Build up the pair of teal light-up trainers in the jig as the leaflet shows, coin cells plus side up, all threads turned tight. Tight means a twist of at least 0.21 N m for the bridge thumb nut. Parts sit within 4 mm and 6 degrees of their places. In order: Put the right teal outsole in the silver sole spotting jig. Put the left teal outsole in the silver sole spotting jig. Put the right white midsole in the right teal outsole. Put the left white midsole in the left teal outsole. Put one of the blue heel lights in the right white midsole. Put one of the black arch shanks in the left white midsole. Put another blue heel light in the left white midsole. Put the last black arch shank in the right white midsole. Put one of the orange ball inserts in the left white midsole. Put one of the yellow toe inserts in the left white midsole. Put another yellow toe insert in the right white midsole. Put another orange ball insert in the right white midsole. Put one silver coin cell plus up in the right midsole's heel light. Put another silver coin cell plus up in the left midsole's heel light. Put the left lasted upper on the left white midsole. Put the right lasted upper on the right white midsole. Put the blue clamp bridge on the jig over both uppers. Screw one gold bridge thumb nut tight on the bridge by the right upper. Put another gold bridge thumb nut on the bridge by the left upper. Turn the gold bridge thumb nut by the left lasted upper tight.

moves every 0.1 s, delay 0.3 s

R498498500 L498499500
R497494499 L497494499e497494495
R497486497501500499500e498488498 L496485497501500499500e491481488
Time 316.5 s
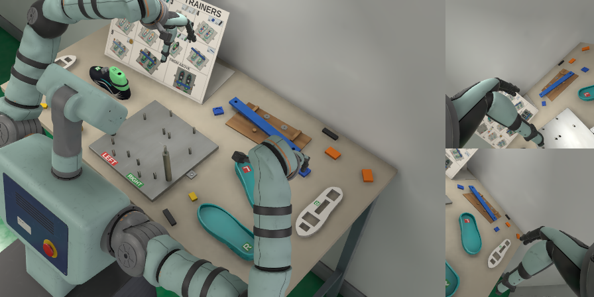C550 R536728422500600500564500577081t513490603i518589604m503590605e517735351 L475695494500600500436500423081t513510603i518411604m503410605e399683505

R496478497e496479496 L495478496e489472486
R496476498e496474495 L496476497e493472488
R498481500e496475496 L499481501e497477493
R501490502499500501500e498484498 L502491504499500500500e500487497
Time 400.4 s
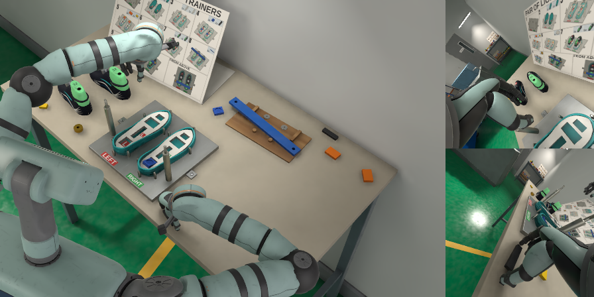C550 R466793440500600500447500585045t513500605i512579605m505537562e540751379 L441743523500600500571500429030t513482604i518439605m503439605e394700466

Rt500503500i500496500 L508520460500526500500t500497500i500504500m500505500
Rt500503500i500496500 L510523454500531500500t500497500i500504500m500505500
Rt500503500i500496500 L511525452499533500500i500504500m500505500
Rt500503500i500496500 L511526451499533500500t500497500i500504500m500505500
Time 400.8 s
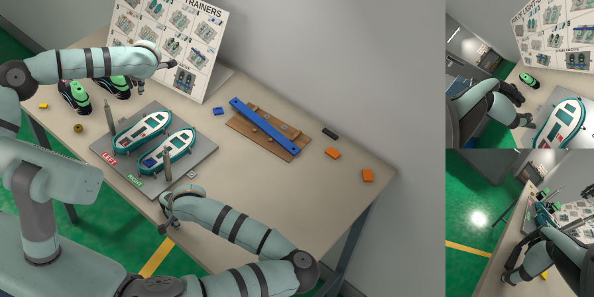C550 R466793440500600500447500585039t513504605i513574605m505537562e540751379 L444750511500600501547501412021t513478604i518444605m504445605e384695467

Rt500503500i500496500 L511527452499532500500t500497500i500504500m500505500
Rt500503500i500495500 L509529458499528499500t500497500i500504500m500505500
R499497499t500502500i500497500 L507531466499523499500t500497500i500504500m500505500
R500488500t501506500i501494500m500500498 L504527480499514500500t500497500i500505500m500505500
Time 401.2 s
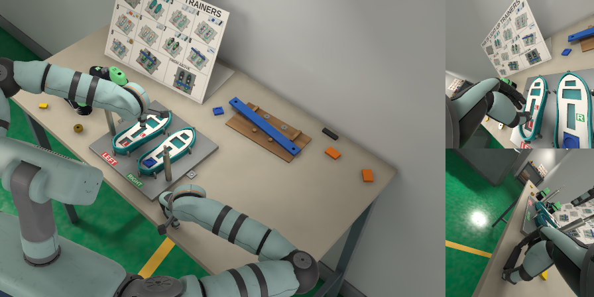C550 R466793440500600500447500585034t512507605i513570605m505537562e540751379 L449762490499600501499501400013t513475604i518449605m504451605e376698470

R503479501500503500500t501511499i501490499m500500497 L501520492499506500500t500497500i500505500m500504500
R518477503500512500500 L500511497t500496500i500505500m500503500
R534479506500521499500t501512499i501488499m500500497 Li500504500
R545484508500528499500m500500497 Lt500496500i500503500
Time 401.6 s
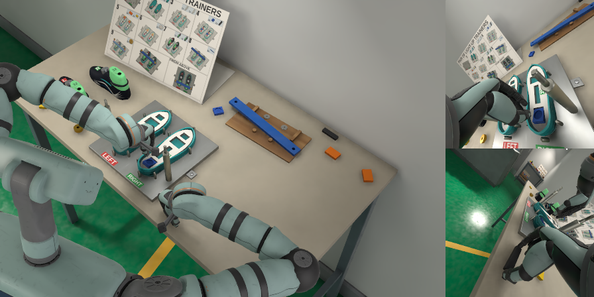C550 R467788440500600500449500586033t513508605i513569606m505537561e540748379 L451774480500600501476501403004t513472604i518454605m504457605e376704473

R550489509500532500500t500511499 Lt500496501
R548492510500531500500m500500497
R543494509500528499500 Lt500495500
R532495507501521499500 Lt500496498i500503499m500501499
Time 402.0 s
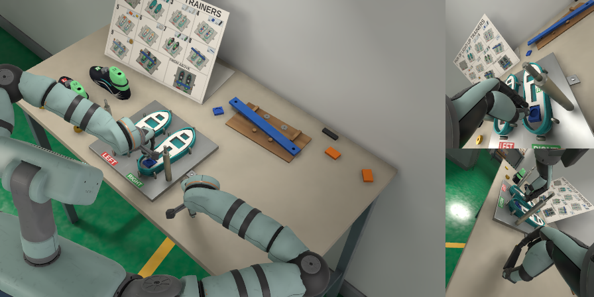C550 R486781444500600500487500599032t513508604i513568606m505537557e543739370 L451775480500600500475500403000t513468604i518457606m504458605e377705474

R520496504501513499500m500500498 Lt500495498i500504499
R510497501500507499500 Lt500497499i500503499
Lt500496499i499504499
Rm500501499
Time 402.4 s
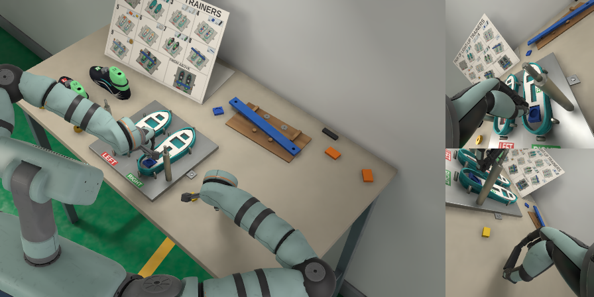C550 R501780447500600500519500598032t512508604i513568606m505537555e544736366 L451775480500600500475500403000t513466605i518457606m504459605e377705474

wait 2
Lm500501500
L498502499
L497510498
L497513497
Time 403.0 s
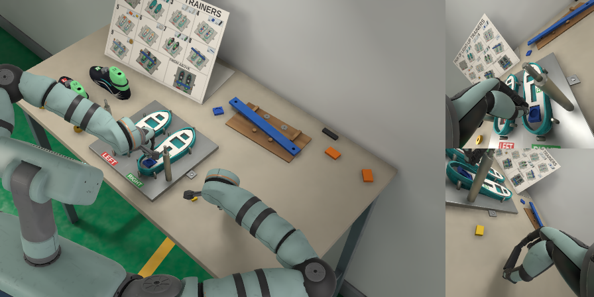C550 R502780447500600500521500598033t512508604i513568606m505538553e544736366 L451775480500600500475500403000t512466605i518458605m503459605e377705474

L498511498
L498508499
hold
hold
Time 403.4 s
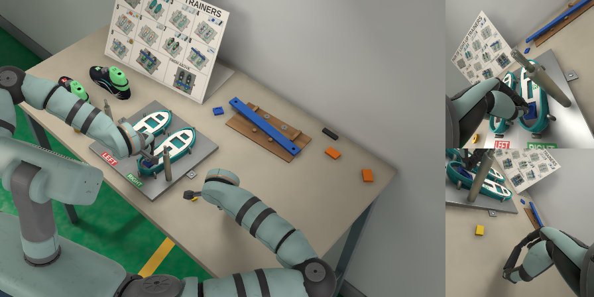C550 R502780447500600500521500598033t512508604i513568606m505538553e544736366 L451780479500600500475500403000t512466605i518458605m503459605e378708475

hold
hold
hold
L499500499
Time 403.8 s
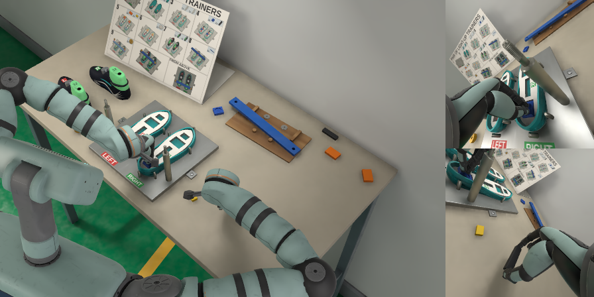C550 R502780447500600500521500598033t512508604i513568606m505538553e544736366 L450782479500600500475500403000t512466605i518458605m503459605e378709475

Rt501512499m500500499 L499501499i500503499
L499501499
L499501500
L499502500t500497499i500503499
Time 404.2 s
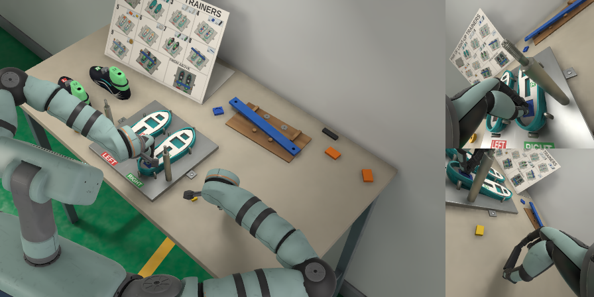C550 R502780447500600500521500598033t512508604i513568606m505538553e544736366 L451782479500600500475500403000t512466605i518458606m503459605e378709475

L500501500
L500501501
L500501501t501496499
L500501500i499503499
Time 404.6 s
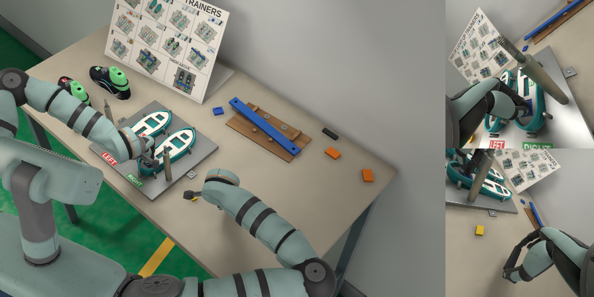C550 R502780447500600500521500598032t513508604i513568606m505538552e544736366 L451783480500600500475500403000t512466605i518458606m503459605e378710475

L500501500
L500501501t500497499
L499501500
L499501500
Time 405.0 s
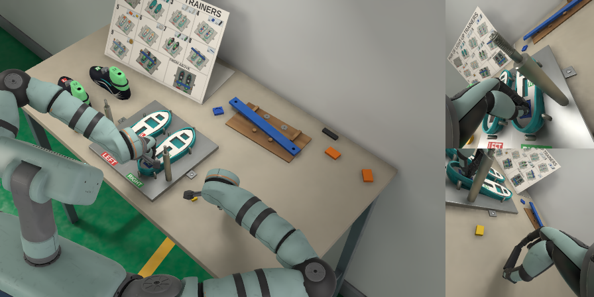C550 R502780447500600500521500598032t513508604i513568606m505538552e544736366 L451784480500600500475500403000t513466605i518458606m503459605e379711475

L499501500t501493498i500504499
Lt501490497i500506498m500501500
hold
Lt501492497i499505498
Lt501496498i499503499m500499500
L499497500i499502499
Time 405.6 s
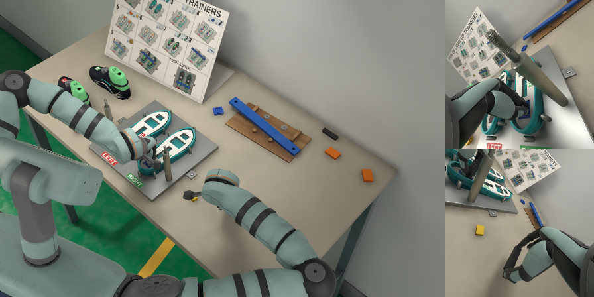C550 R502780447500600500521500598032t513508604i513568606m505538552e544736366 L452785480500600500475500403000t512465605i518459605m503460605e379711476

L499489499t501492497i499505498m500501499
L498480499t502488496i499507497m500502499
L498478499t502489497i499506498
L499480498t502488496
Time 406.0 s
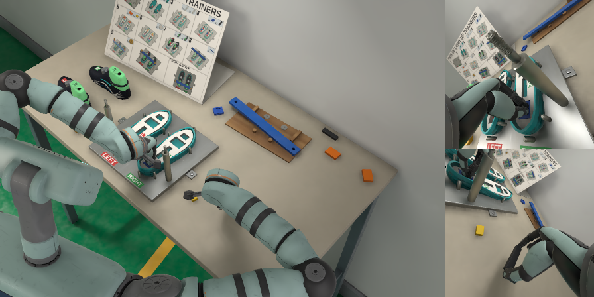C550 R502780447500600500521500598032t513508604i513568606m505538552e544736366 L452783480500600500475500403000t512466604i518460605m503459605e379710475

Rt502511499 L499488499t502490497i500504498
Lt502492498i500503499m500501500
hold
Lt502494498
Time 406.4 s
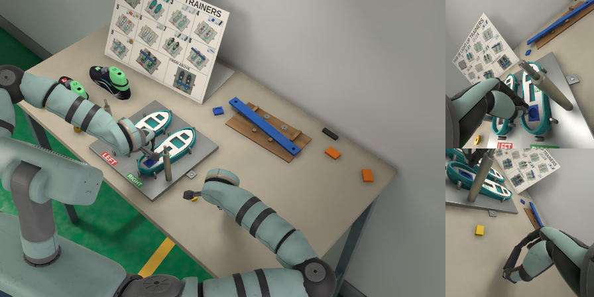C550 R502780447500600500521500598032t513508604i513568606m505538552e544736366 L451776480500600500475500403000t511465604i517460605m503460605e377706474

Lt502499499i500501500m500499500
Li500501500
Lt501498499m501500500
Lt501496498i500502499
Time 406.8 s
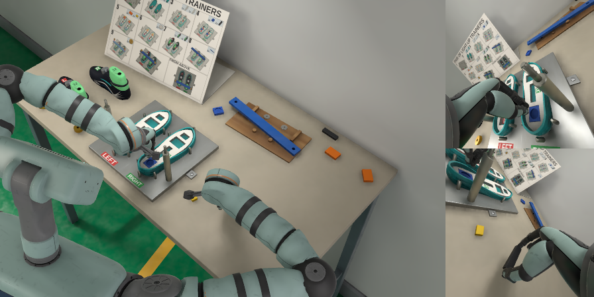C550 R502780447500600500521500598032t514508604i513568606m505538552e544736366 L451776480500600500475500403000t512465605i518459605m503459605e377706474

Lt501495499
L494496501t501497499i500501499m500499499
L487491505t500506500i500493501m499492500
R498493500t499511499 L477485510t500514501i501483502m499487501
R497485500 L465480515t501517500i501482501m500486500
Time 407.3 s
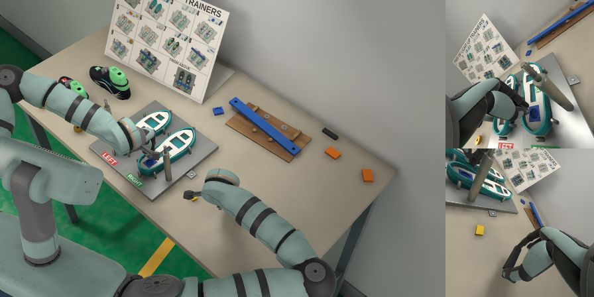C550 R502780447500600500521500598032t514508604i513568606m505538552e544736366 L451776480500600500475500403000t512465604i518458605m504459605e376705474

R493474502500502500500 L457476518499500501500i499487499m500487500
R487463505500504500500 L454473520
R478461509500508500500 L453471521i499498499
R466465514500512500500 L452471522
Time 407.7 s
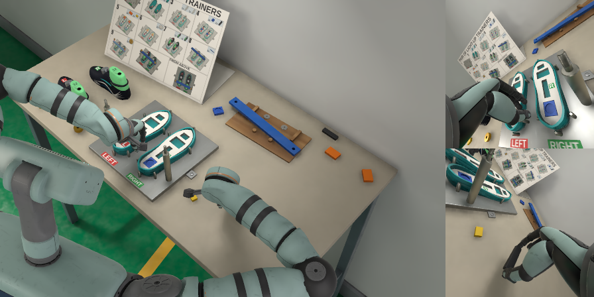C550 R501776447500600500521500598032t513508604i513568606m505538552e544733367 L440769486500600500475500403021t513478605i519443607m503446605e359703473

R458470519500515499500 L452472522
R455474521500517499500 L452472522
R453477520500518500500 L454473520
R453478520500518500500 L459475518
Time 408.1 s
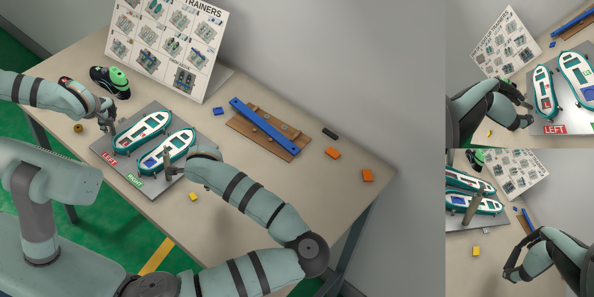C550 R490760453500600500536500593032t513508604i513568606m505538552e537722386 L419757496500600500475500403031t513482604i518439605m503439605e336702467

R454479520501518500500 L467479514
R454481520501518500500 L477485509
R455489520501518500500e442478529 L488491505
R456503519501517501500e442490527 L496495502
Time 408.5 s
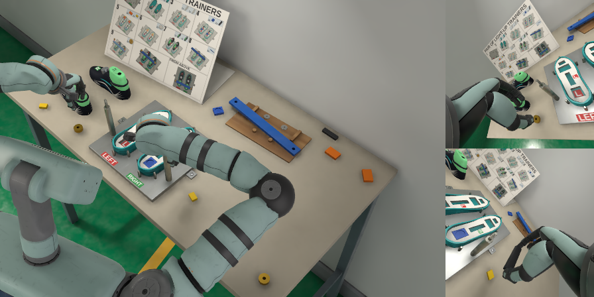C550 R469751463500600499560500580032t513508604i513568606m505538552e516705406 L400746505500600499475499403031t513482604i518439605m503439605e321705459

R464521515501514501500e454504523
R478539509501509501500e472520521
R490547504501504501500e489529518
R498545500e500530513
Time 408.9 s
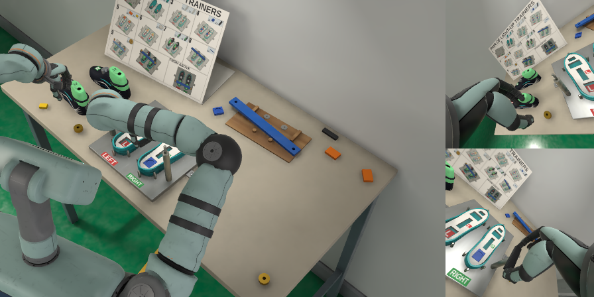C550 R449750472501600499579500561032t513508604i513568606m505538552e491699418 L394743507500600499475499403031t513482604i518439605m503439605e319705458

R500536498
R500525498
R500513498
R500504498t501511499
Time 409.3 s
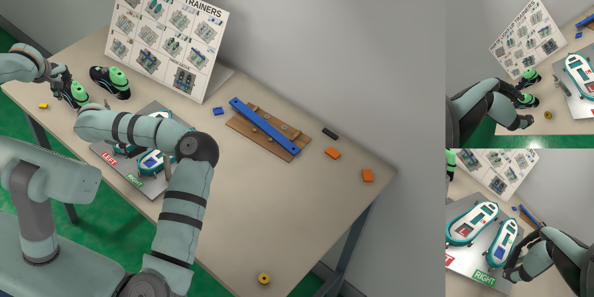C550 R445769474500600500583500556032t513508604i513568606m505538552e488710424 L395743507499600499475499403031t513482604i518439605m503439605e319705458

R501500499
hold
hold
hold
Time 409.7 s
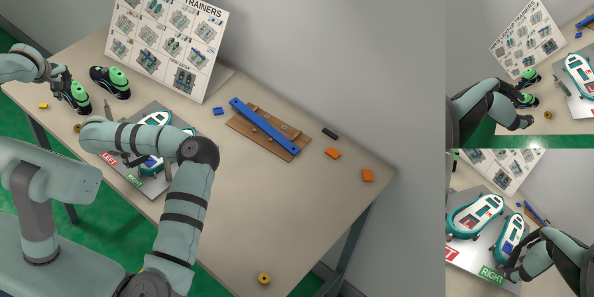C550 R445775474500600500583500556032t513508604i513568606m505538552e488712424 L395743507500600500475499403031t513482604i518439605m503439605e319705458

hold
R501498498 L502498498
hold
hold
R501499498
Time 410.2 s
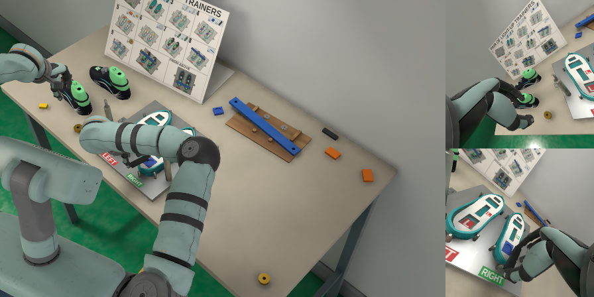C550 R445775474500600500583500556032t513508604i513568606m505538552e488712424 L395743507500600499475499403031t513482604i518439605m503439605e319705458

hold
B501500501
B508498507
B521495517
B534492528
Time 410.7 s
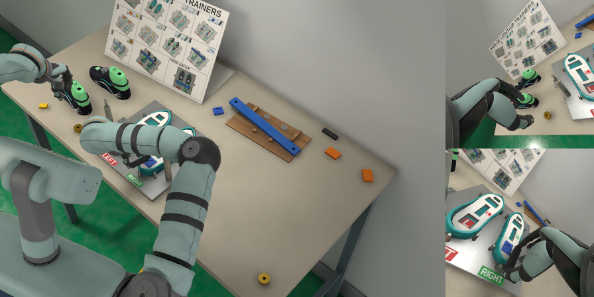C550 R445775474500600500582500557032t513508604i513568606m505538552e488712425 L395743507500600499475499403031t513482604i518439605m503439605e319705458

B543491536
B548490540
B549490541
B544491537
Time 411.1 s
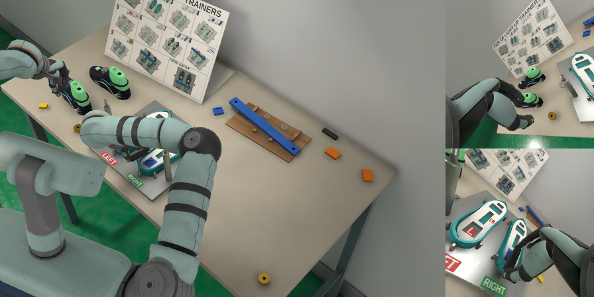C550 R444775485500600500579500562033t513508604i513568606m505538552e492713442 L392743514500600500482500402031t513482604i518439605m503439605e321705463

B533493528
B520495517
hold
hold
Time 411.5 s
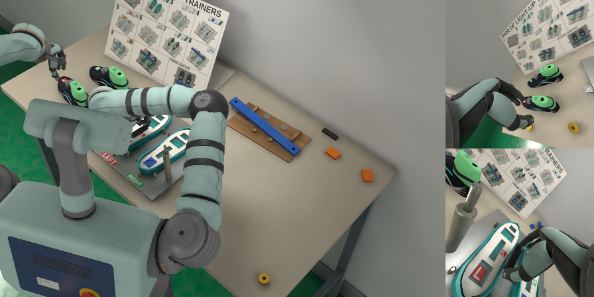C550 R442775506500600500571500570033t513508604i513568606m505538552e493712466 L387744530500600499493499400031t513482604i518439605m503439605e320705467

hold
hold
hold
hold
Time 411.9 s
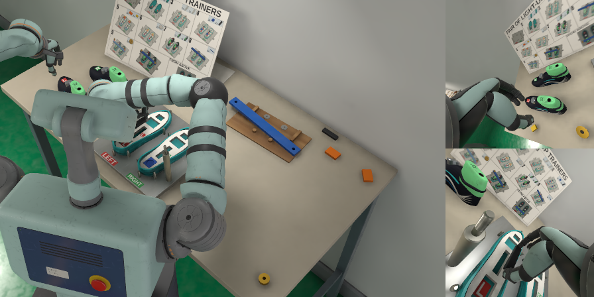C550 R441774508500600500570500572033t513508604i513568606m505538552e493712469 L385742530500600500495500400031t513482604i518439605m503439605e320705468

R501498499
hold
hold
hold
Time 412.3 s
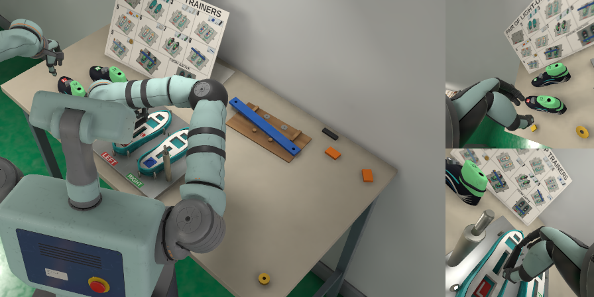C550 R441775509500600500570500572033t513508604i513568606m505538552e493712469 L385743532500600499495499400031t513482604i518439605m503439605e321705468

R498503499
R496506498
R497509498
R499510498
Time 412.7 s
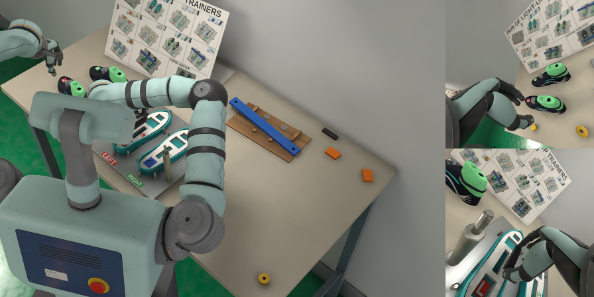C550 R441775509500600500570500572032t513508604i513568606m505538552e493713469 L385743531500600499495499400031t513482604i518439605m503439605e321705468

hold
R501500499
R501499499
hold
